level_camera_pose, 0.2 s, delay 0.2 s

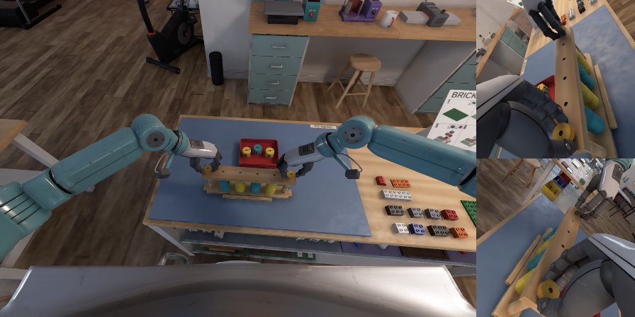R 167 529 299, 1 100 0, -99 1 15, 19, tips 15 30 124, 24 64 125, 6 63 125. L -97 528 320, -1 100 0, -93 -1 -36, 19, tips 16 -29 124, 24 -62 125, 5 -63 124. Base. Head 0 56. Camera 688, 0 83 56, 100 0 0
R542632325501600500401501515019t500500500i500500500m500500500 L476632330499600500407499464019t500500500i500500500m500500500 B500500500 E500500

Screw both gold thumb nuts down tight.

R541632325500600500442500582004t503519494i498492498m500493498 L475632330500600500410500543004t499484495i499508498m500505498
